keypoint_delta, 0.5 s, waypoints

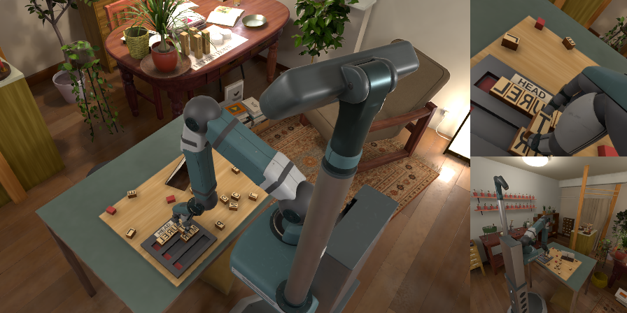R -168 1170 759, -3 98 -18, -72 10 69, 18, tips 15 24 125, 15 70 125, 6 44 69. Base. Camera 1247, 2 72 70, 100 -3 0

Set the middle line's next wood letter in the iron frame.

R487508464497501507515499485t500505499i500495499m500500500 B501500500
